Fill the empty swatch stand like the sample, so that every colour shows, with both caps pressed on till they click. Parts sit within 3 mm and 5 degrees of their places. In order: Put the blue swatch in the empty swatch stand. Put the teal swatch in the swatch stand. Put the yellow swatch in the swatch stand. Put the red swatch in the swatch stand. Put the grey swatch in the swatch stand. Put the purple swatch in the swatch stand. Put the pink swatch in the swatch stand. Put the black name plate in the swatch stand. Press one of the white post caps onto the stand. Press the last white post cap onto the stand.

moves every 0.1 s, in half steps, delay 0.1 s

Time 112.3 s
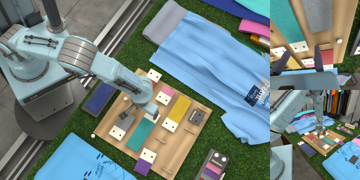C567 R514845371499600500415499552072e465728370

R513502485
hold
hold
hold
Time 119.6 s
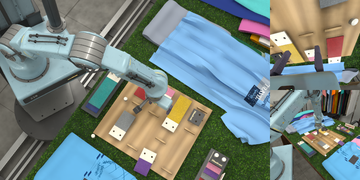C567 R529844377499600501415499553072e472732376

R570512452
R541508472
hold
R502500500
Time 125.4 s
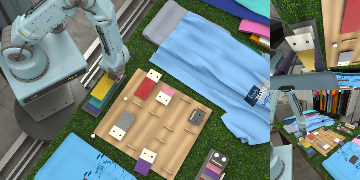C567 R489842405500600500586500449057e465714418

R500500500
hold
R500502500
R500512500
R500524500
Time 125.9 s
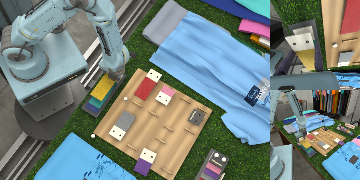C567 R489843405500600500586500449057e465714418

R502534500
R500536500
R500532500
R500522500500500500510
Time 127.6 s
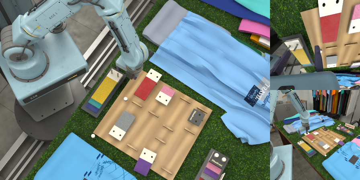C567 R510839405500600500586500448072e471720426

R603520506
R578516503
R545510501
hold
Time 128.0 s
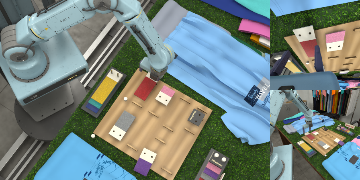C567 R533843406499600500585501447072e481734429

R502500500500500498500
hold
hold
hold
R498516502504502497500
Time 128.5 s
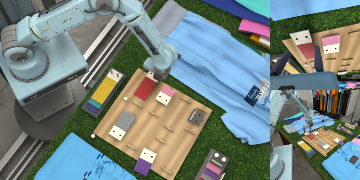C567 R535844406500600500585500447072e482735429

R496532503507502497500
R496540503509502496500
R496538503509502496500
R496526503506500497500
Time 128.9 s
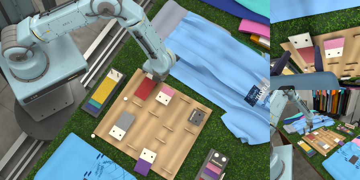C567 R534849407502600504584501446072e484737425

R496514503
R497506505
R498504500500500500460
R498502500500500500460
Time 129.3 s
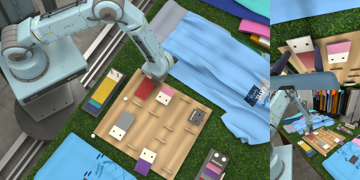C567 R534853408504600507584501446072e485739423

R498500500500500500460
R498500502500500500460
R500500500500500500490
R500500500500500500490
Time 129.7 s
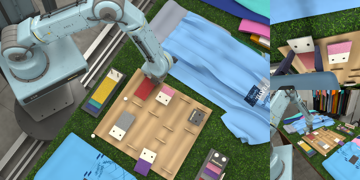C567 R533854408504600507584501446057e485739423

R500500500500500500490
hold
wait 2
R500468498496500503500
R493436497493500503500
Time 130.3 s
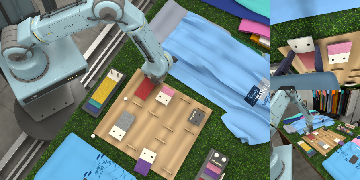C567 R533853408503600507584501446057e485739423

R462420493491500504500
R426428486491500506500
R396456480494498503500
R378490479
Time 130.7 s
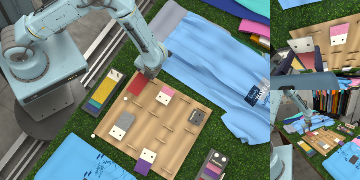C567 R522837406501600500585500447057e476726428

R371506476
R373506476500498502500
R392504480
R418504485
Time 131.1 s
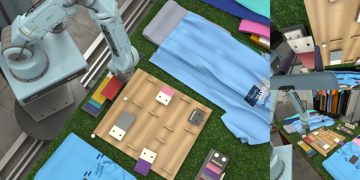C567 R495838400501600500585500448057e466715420

R454502493
hold
hold
hold
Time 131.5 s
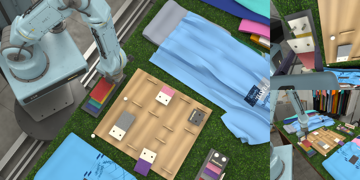C567 R487838399500600500585500448057e462711415

hold
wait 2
R502502498
hold
R500500500
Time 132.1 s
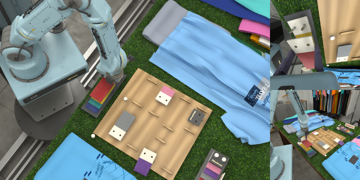C567 R487839399500600500585500448057e462711415

hold
hold
R505502517498498500500
R513504534
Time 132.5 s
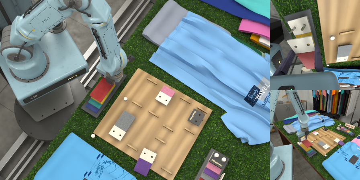C567 R487838399500600500585500448057e462711415

R514510538500498500500
R510516529
R505518517500498500500
R501516506
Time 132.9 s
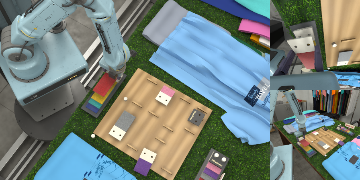C567 R490841406500600500586500449057e464713420

R500510500
hold
hold
R500510500
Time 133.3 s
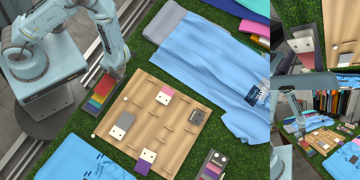C567 R490843407500600500587500450057e466715420

R500522500
R502530500
R502532500
R500526500
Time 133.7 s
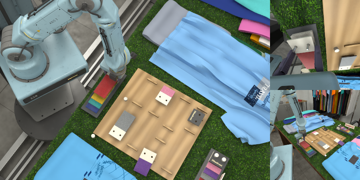C567 R490848406500600500587500450057e469718418

R500520498500500500510
hold
hold
hold
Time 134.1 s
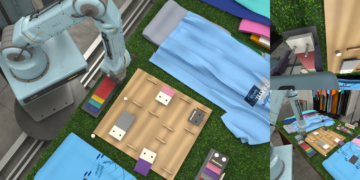C567 R490851406500600500587500450067e472721415

hold
hold
R504472499500500500505
R508444490
R511432463
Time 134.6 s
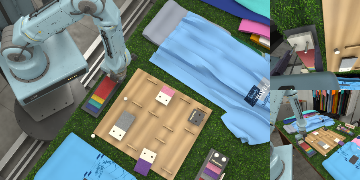C567 R490847406500600500587500450070e471719417

R515444430
R519476400500502500500
R522506382
R522522373500502500500
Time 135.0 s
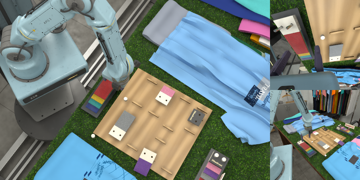C567 R494838389500600500586500449072e465714414

R522522373
R521522378
R522520382500502500500
R517518397
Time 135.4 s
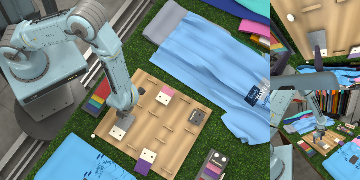C567 R499843362500600500586500449072e470721396

R513514422
R508508458
hold
hold
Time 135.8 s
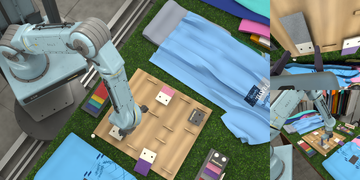C567 R502846348500600500585500448072e473728385

hold
R500500500
R498506500
R496518501
R496528501
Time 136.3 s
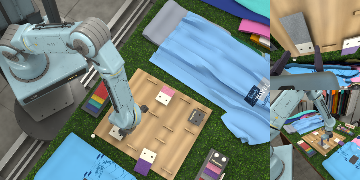C567 R502846348500600500585500448072e473728385

R494532501
R494528501
R494518503
R496510503500500500460
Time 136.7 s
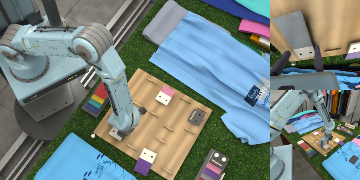C567 R501852348500600500585500448072e475732382

R496504503500500500460
R498500500500500500460
R498500500500500500460
R500500500500500500490
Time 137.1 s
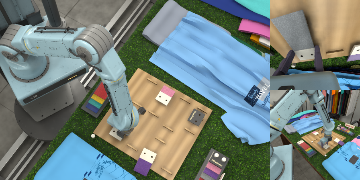C567 R500854349500600500585500448058e475732382

R500500500500500500490
R500500500500500500490
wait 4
R500470500
R500436502500498500500
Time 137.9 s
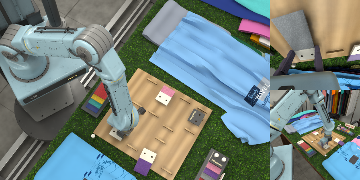C567 R500854349500600500585500448057e475732382

R499408515500480500500
R497406525498460500500
R492438542498436500500
R490478553500416502500
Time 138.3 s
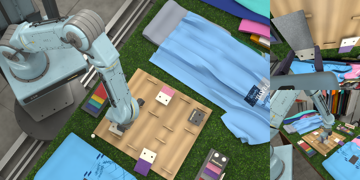C567 R500836351500600500592499462057e467720388

R491498557500408502500
R491500559500408500500
R491502559500408500500
R491502557500410502500
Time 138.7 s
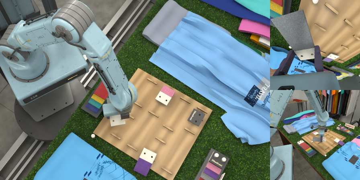C567 R497834364500600500596500528057e461714389

R491502559500410502500
R491500561500408500500
R491502559500408500500
R491502559500408500500
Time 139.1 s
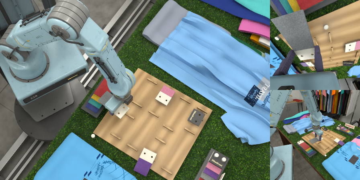C567 R495834376500600500556500583057e458712390

R491500559500408500500
R489500559500408500500
R489502559500408500500
R491502559500406500500
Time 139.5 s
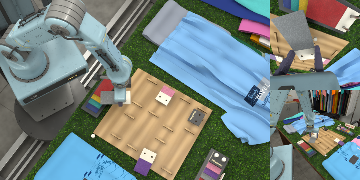C567 R493834389500600500489500599057e457710392

R491502559500410500500
R490504555500414500500
R492516544500432500500
R495526527500456500500
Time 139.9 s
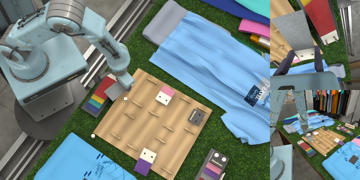C567 R491835402500600500427500568057e457710394

R498520513500478500500
R499506504
hold
R500500500
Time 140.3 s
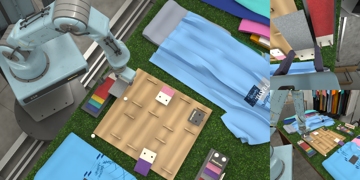C567 R490838406500600500414500552057e460712396

R496500501
R472502516
R447504533
R442506536
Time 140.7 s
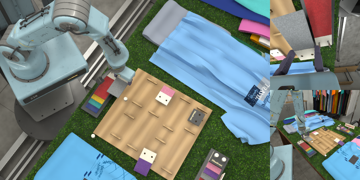C567 R488839407500600500415500552057e460711397

R451512530
R471518518
R489516506
R498510498
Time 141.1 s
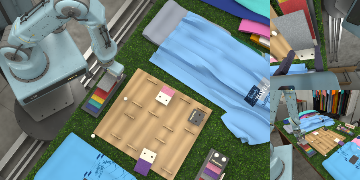C567 R477841413500600500415500552057e461710408

hold
hold
R502516500
R500532500
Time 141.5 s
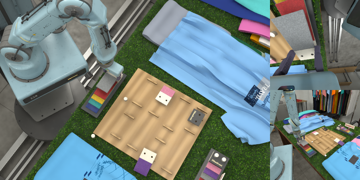C567 R477842413500600500415500552057e462711409

R500536502
R500526500500500500510
R500514500
hold
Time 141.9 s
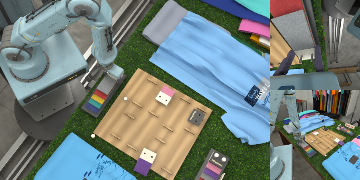C567 R477849413500600500415500552058e468717413

hold
hold
hold
R496472503500500500505
R496444499
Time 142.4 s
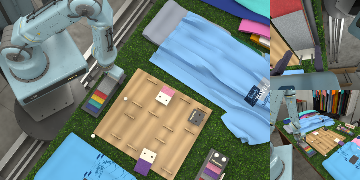C567 R477849413500600500415500552067e469717413

R508440470500498500500
R527454440e452472422
R541476417500498500500e474494419
R549496399500496500500e493516410
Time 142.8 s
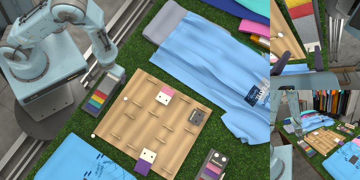C567 R479838407500600500414500551072e458709401

R557512383
R557516383500496500500
R556514381500496500500
R556516381500496500500
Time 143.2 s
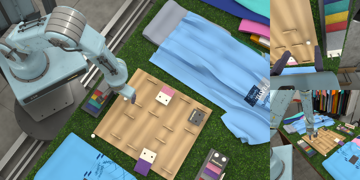C567 R491839384500600500413500549072e457714381

R557516383
R557514385500496500500
R556514381
R557516383498496498500
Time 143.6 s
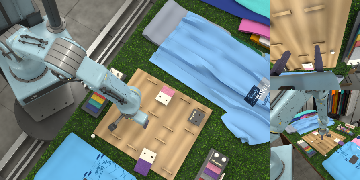C567 R504842358499600501411499546072e457725363

R549514397
R541510417500498500500
R528506446500498500500
R514504477
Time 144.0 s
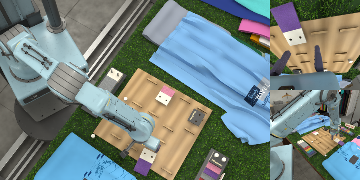C567 R515845336499600501410499544072e458738351

hold
hold
R500500500502500498500
R500506498511500492500
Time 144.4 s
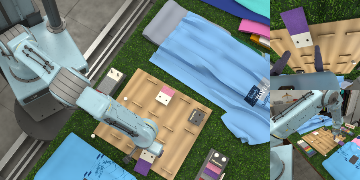C567 R517846333500600500410499544072e459740350

R501514496522500486500
R504526497522500488500
R506534501517500491500
R507530503
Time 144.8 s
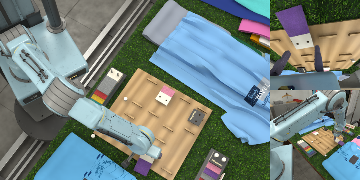C567 R517849332507599512410501544072e454745342

R502516500
R502506502
R502504500500500500460
R502502498500500500460
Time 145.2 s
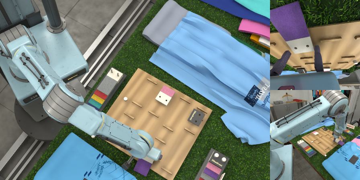C567 R518853333509598516410501544072e454749340

R502500500500500500460
R502500500500500500460
R502500500500500500490
R500500500500500500490
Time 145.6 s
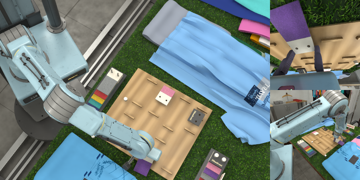C567 R518853332509598516410501544058e454749340

R500500500500500500490
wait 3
R500472500493500503500
R496442503485500509500
R489422529480500512500
